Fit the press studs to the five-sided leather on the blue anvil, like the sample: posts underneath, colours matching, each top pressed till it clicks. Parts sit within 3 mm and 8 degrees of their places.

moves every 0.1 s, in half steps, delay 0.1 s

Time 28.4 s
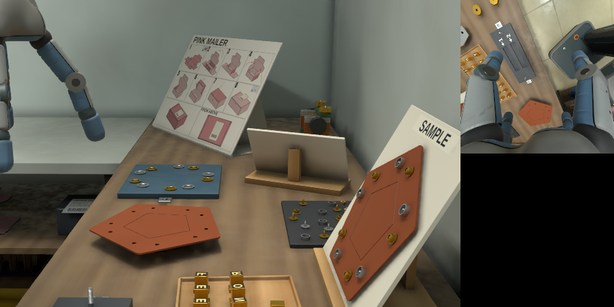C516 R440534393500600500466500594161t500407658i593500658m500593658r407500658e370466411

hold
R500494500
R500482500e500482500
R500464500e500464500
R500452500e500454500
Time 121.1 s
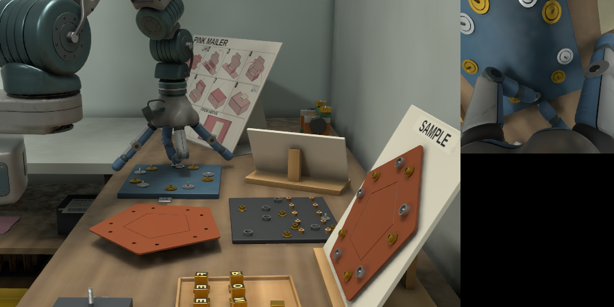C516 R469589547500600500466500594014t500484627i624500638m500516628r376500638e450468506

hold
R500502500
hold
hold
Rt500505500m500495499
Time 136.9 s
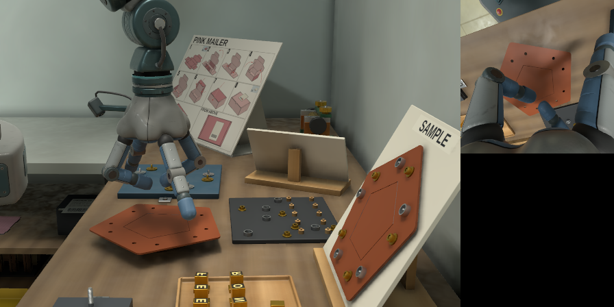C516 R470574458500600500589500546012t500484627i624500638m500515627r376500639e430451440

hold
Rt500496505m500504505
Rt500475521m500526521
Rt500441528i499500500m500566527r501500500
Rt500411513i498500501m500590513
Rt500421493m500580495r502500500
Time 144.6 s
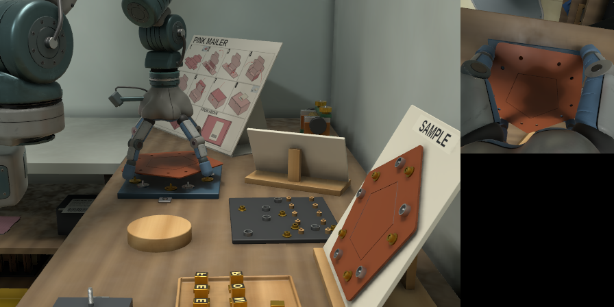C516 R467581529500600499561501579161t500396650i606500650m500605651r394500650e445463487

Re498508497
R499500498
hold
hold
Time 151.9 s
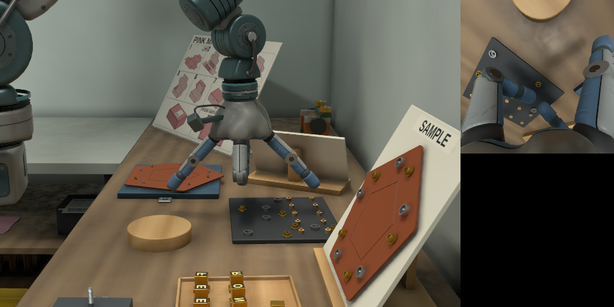C516 R504580483503600499507500600013t500484627i622500640m500516626r379500640e457464459

R498506501t500499501i502500498m500501502r497500498
R498514501t500501500i499500500m500499500r501500500
R498528501t500500501i502500498m500500502r498500498
R500544500m500500501r499500499
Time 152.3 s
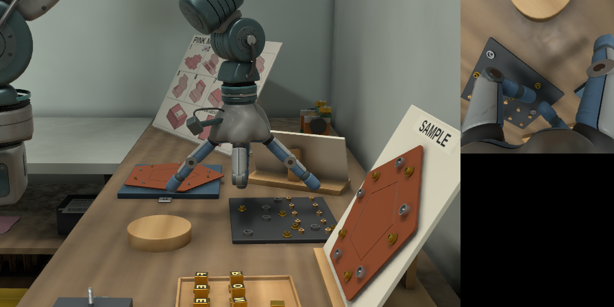C516 R504583483503600499507500600013t500484627i622500639m500516627r378500639e458466460

R500548500
R500538500
R500526500
R500516500
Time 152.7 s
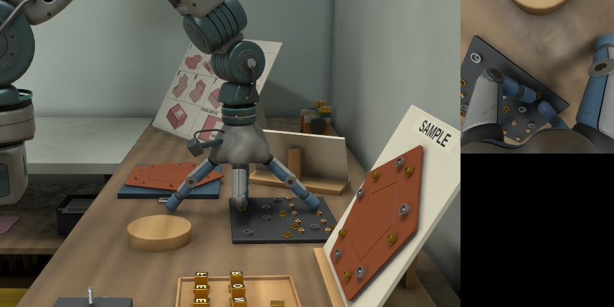C516 R504591483503600499507500600013t500484628i624500638m500516628r376500638e462470462

R500508500i499500501
Ri499500502
hold
hold
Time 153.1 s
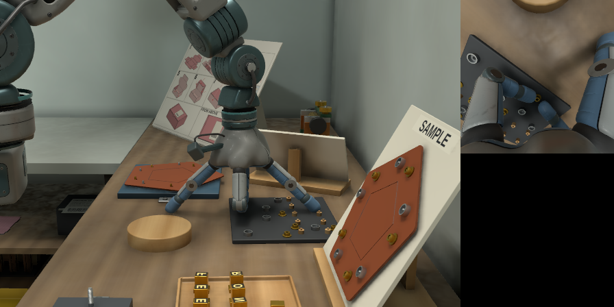C516 R504592483503600499507500600013t500484628i625500637m500516628r375500637e462470462

Rt500505500i499500501m500495500
hold
Rt500505500m500495500
Rt500505500m500495500
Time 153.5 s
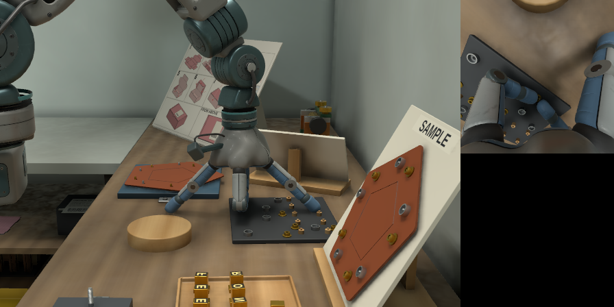C516 R504592483503600499507500600005t500488628i626500637m500512628r375500637e462470462

Rt500505500m500495500
Rt500501499i498500502m500499499r502500502
Ri496500503m500499498r504500504
Ri496500504r505500504
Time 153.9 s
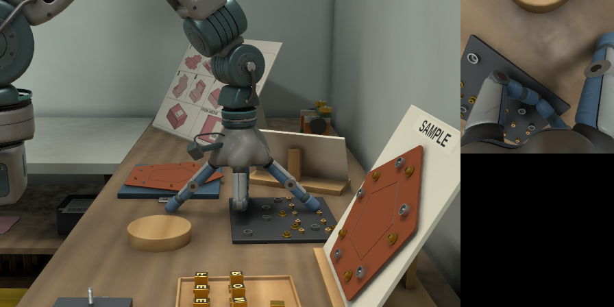C516 R504592483503600500507500600002t500490628i625500637m500511628r376500638e462470462

Rt500500499i495500505r504500504
Ri494500506
Rr506500505
R499498498r505500504
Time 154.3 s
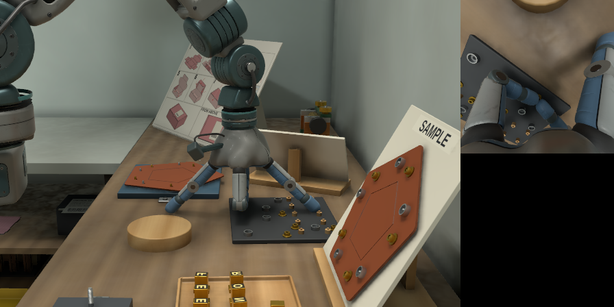C516 R504592483503600499507500600002t500490627i625500638m500510627r376500638e462470462

R499488498m500499500
R493470504r506500505
R484450512r505500504
R466446526
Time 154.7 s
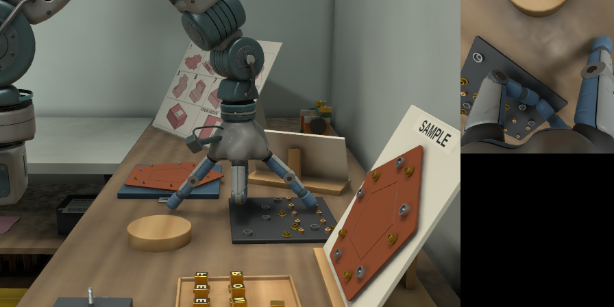C516 R503585484503600499507500600002t500490627i620500642m500510627r382500643e459466461

R442456544501500502500
R424470557t500501500e453476515
R418484562499498503500m500499499r501500501e457484522
R418498562e466492529
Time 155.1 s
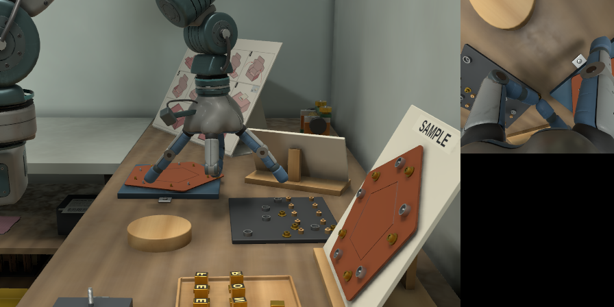C516 R488578495503600500507500600001t500490627i619500642m500510627r384500644e449460464

R418506562500500504500
R424514557
R439524546
R462528531501500502500
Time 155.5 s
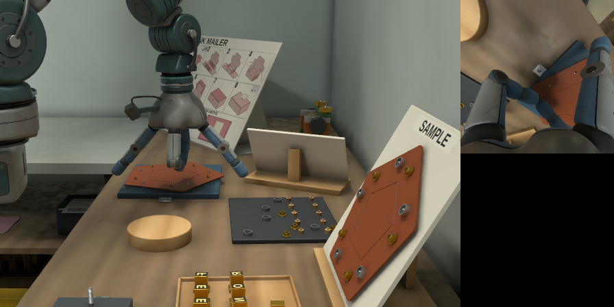C516 R474581506501600499507501600001t500490628i619500642m500510627r384500645e445460470

R483526514
R495518503
R498508501
hold
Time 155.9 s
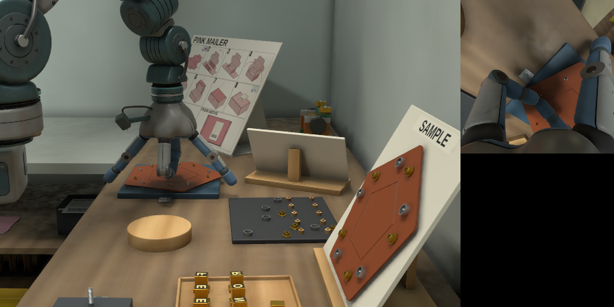C516 R470585509501600500507500600001t500490628i619500642m500510627r384500645e445462475

hold
hold
R502508499501500502500
R503514501
R501516502
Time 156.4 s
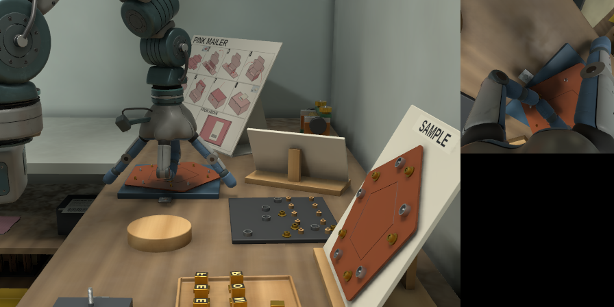C516 R470587509500600500507500600001t500490628i619500642m500510627r384500645e446463475

R500516500
R500518500
R500520500
R500526500
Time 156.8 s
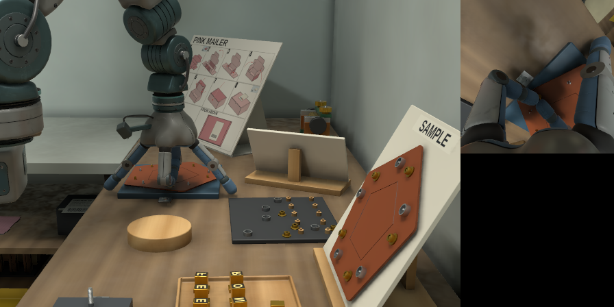C516 R471590509500600500507500600002t500490626i619500642m500510626r384500645e447464477

R499530498
R500528500
hold
R500526500
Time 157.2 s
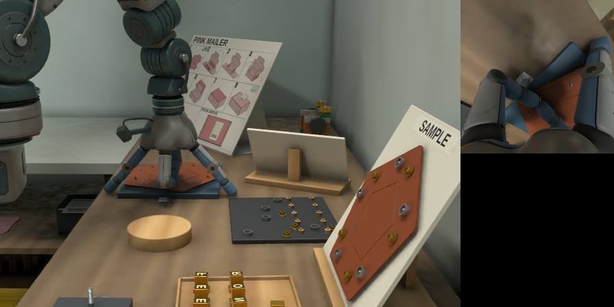C516 R471590509500600501507499600002t500490623i619500642m500511623r384500645e448465477

hold
hold
R499506498t500501503m500498503
R499490498t500500501m500499501
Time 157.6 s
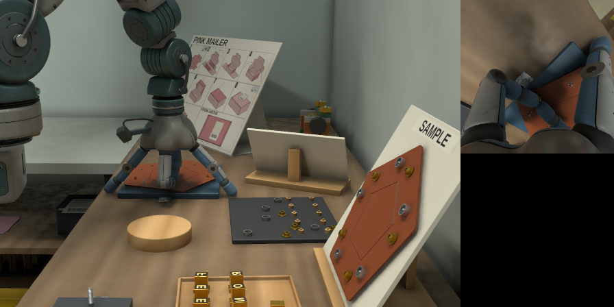C516 R471590509500600501507499600002t500490624i619500642m500511624r384500645e447464477

R500480500t500499499m500501499
R502470499t500498498m500502498
R518462495m500502498
R537458488t500497501i502500498m500502501r496500497
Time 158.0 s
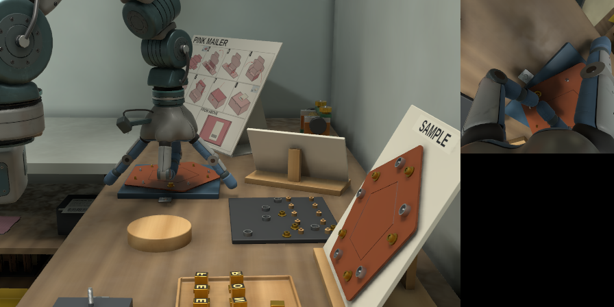C516 R471586509500600500507500600004t500489624i619500642m500512624r384500645e446462475

R563466481t500496503i503500497m500503503r494500495
R580476475i504500496r494500495
R591488474m500502503r495500496
R594494472t500499502i502500498
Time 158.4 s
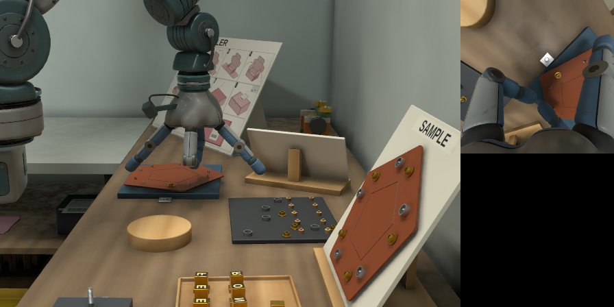C516 R487579504499600500507500600011t500485626i623500639m500515626r378500640e451461470

R594498472t500499501m500501501
R592502471r499500499e541528488
R592506471
R590508472
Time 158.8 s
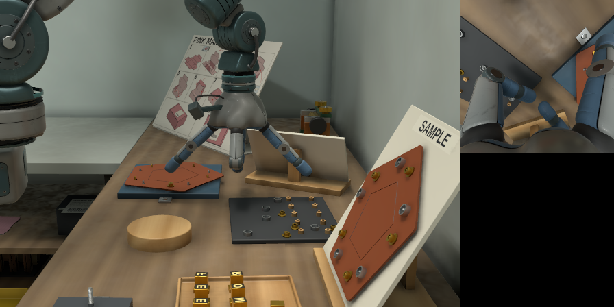C516 R505579498499600500507500600013t500484627i624500638m500516627r376500638e459465468

R577514477
R557520484
R534522490
R514520497
